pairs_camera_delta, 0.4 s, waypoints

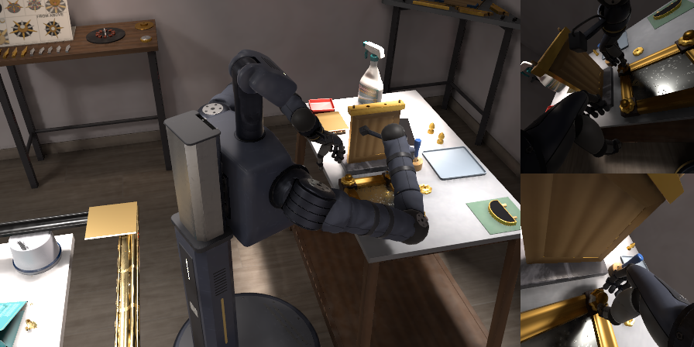R 449 -18 1796, 2 80 61, 54 -52 66, 29, tips 16 27 124, 21 71 125, 4 71 125, -12 69 122, -28 72 110. L 229 -35 1751, 2 80 60, -83 35 -43, 58, tips 15 -10 124, 21 -84 126, 4 -83 125, -12 -84 122, -28 -86 109. Base. Camera 1887, -2 -80 -60

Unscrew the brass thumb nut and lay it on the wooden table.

R: position x=+0 y=+5 z=+4 rotation rx=+0.1 ry=+0.8 rz=+0.5 grip=-14 thumb thumb_x=+0 thumb_y=+0 thumb_z=+2 index index_x=+1 index_y=-13 index_z=+0 middle middle_x=+0 middle_y=-9 middle_z=+0 ring ring_x=+0 ring_y=-8 ring_z=+0 little little_x=+0 little_y=-9 little_z=-1 | L: position x=+0 y=+0 z=+0 rotation rx=+0.3 ry=+0.1 rz=-0.2 grip=-1 thumb thumb_x=+0 thumb_y=+0 thumb_z=+0 index index_x=+0 index_y=+0 index_z=+0 ring ring_x=+0 ring_y=+0 ring_z=+0 | base forward=+0 left=+0 turn_left=+0.0
